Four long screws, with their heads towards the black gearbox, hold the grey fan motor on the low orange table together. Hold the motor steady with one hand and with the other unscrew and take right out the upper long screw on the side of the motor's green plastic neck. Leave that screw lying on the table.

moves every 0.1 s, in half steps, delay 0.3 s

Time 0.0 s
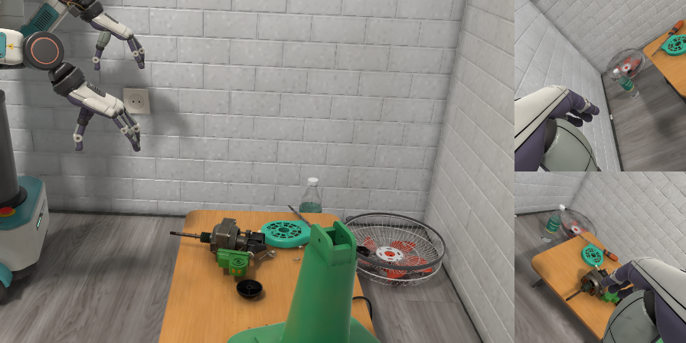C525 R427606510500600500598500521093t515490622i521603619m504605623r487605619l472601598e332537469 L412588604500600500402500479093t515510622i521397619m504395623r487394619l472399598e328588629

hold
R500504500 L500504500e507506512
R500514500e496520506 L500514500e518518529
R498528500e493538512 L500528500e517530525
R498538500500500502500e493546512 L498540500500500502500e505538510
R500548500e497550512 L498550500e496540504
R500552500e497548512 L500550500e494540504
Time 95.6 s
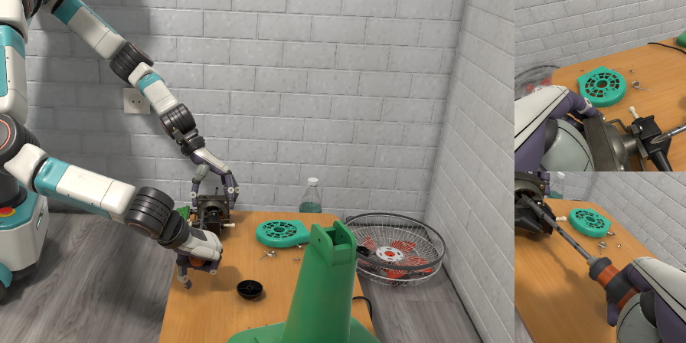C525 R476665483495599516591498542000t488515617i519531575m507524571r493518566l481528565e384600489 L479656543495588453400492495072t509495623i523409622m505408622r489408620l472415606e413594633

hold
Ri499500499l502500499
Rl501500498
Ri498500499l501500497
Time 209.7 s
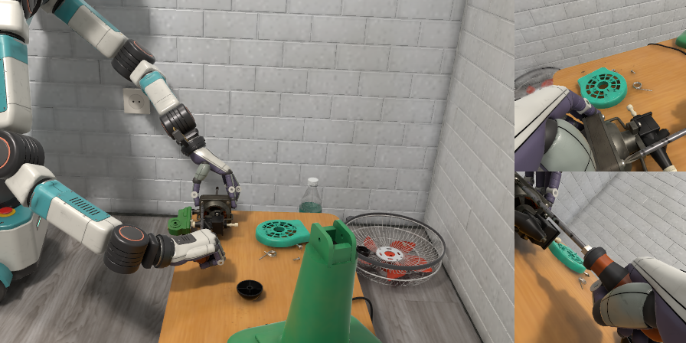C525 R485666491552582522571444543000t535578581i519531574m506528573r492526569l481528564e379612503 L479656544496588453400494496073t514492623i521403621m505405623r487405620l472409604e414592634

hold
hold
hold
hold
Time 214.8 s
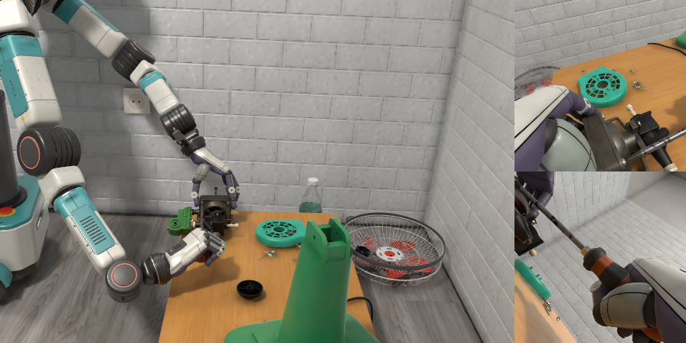C525 R490660491585546525534415540000t535578582i519532574m506528573r491527569l481529564e396611509 L479656544496588453400493496073t515492623i521403621m504405623r487406620l472409604e414592634

hold
hold
hold
hold
hold
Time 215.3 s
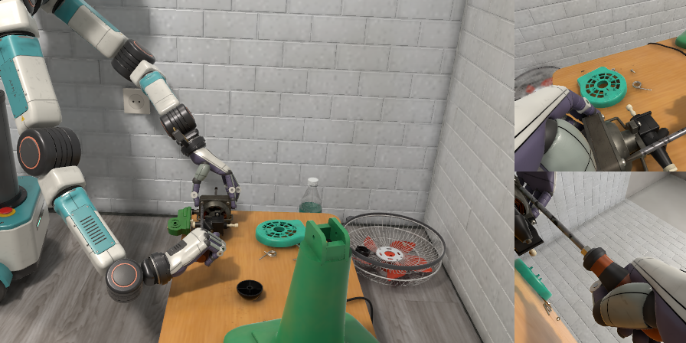C525 R490660492585546525534415540000t535578582i519532574m506528573r491527569l481529564e396611509 L479656544496588453400493496073t515492623i521403621m504405623r487406620l472409604e414592634

R500504500498502504500
R500506496498502508500
R500506492497502510500
R499504490499502510500
R499502490498502508500
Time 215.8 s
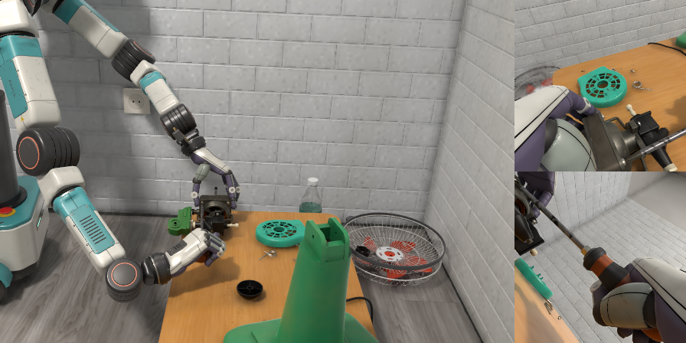C525 R490661491584548525536416540000t535578582i519532574m506528573r491527569l481529564e395611509 L479656544496588453400493496073t515492623i521403621m504405623r487406620l472409604e414592634

R498504494497502512500t503503499i500500499r501499500
R494512494498500534500t501504498i501500499
R486518495497500556500t498506495i501499498r501499499e433504472
R482516497495500564500t494507488i501499496r501499498e434488452
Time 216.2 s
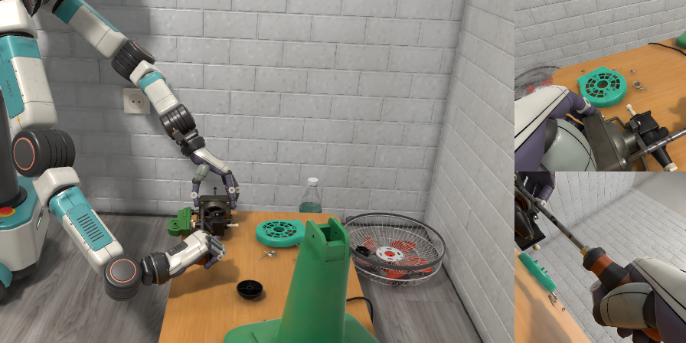C525 R490662489580556523544420541000t536577583i519532574m506528573r491526569l481529564e392613509 L479656544496588453400493495073t515492623i521403621m504405623r487406620l472409604e414592634

R480516501494500566500i501498494r500499497e457470438
R478512499496502566500t494507487i500498493r499500496e482452431
R476510499496502566500e506442430
R474508499496500566500t502504498i499500498r499501500e527440437
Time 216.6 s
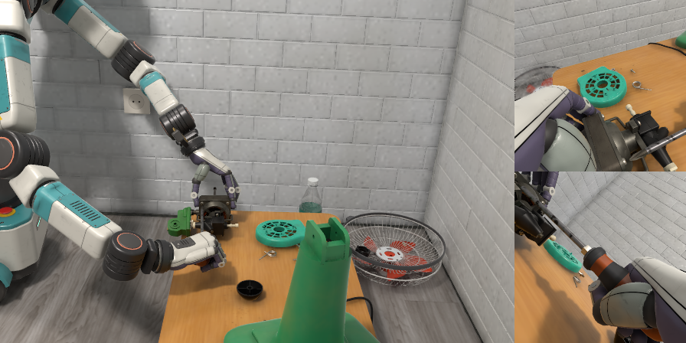C525 R486667489552583521571445544000t536577583i519532575m506528573r492526569l481529564e382612503 L479656544496588453400493495073t515492623i521403621m504405623r487406620l472409604e414593634

R474506499496500566500t500505496
R474500497496500566500t498506493i499500497r499501500
R474496497496502566500t494507488i500500495
R474492497496502566500t494507488i500500494r500501498
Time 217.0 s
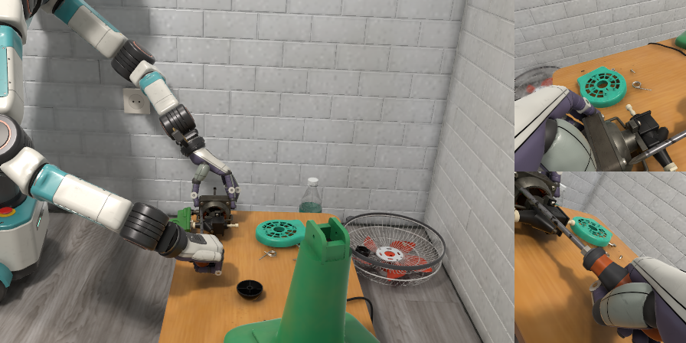C525 R478670489505598517588488545000t537577583i519532575m506528574r492526569l481529564e382600489 L479656544496588453400493495073t516492623i521403621m504405623r487406620l472409604e414593634

R474490497497500564500t494507488i501499493r500500499
R482490499497500548500 Lt500455486m502519500
R490492503498500530500t503503500i500499499r500499499
R496496504499500514500t501504497r501498498
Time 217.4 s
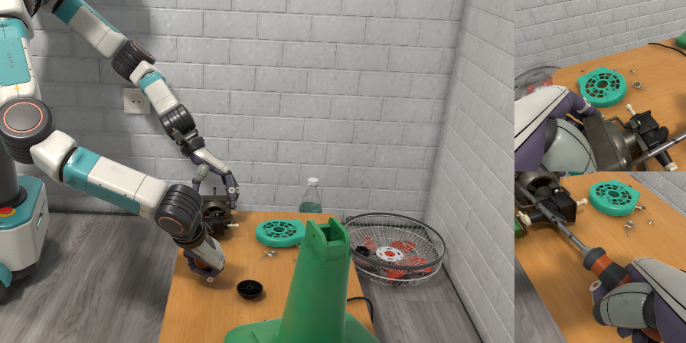C525 R471669487457589514583533544000t535578582i519532574m506528573r491527569l481529564e397592486 L479656543496588453400493495073t516492623i521403621m504405623r487406620l472409604e414593634

Rt499505494i500499498r501498497
Rt494506489i500499496
Rt494507488i500499494r500500496
R500498500t494507488i500499492r499501496
